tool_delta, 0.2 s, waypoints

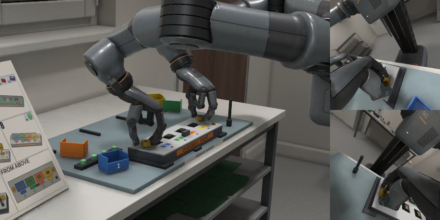R 116 409 1514, 0 100 -2, 79 -2 -62, 25, tips 16 27 123, 26 69 125, 6 69 124, -13 41 62. L -33 410 1264, 0 100 -1, -93 -1 -37, 27, tips 16 -25 123, 25 -68 124, 6 -68 125, -13 -41 63. Base. Camera 476, 1 26 97, 100 -4 0

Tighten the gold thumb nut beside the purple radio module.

R498498500501502404501t500499500i500500500m500500501r500499504 L501498500501500405501t500500500i500500500m500501500r500501503 B500500500
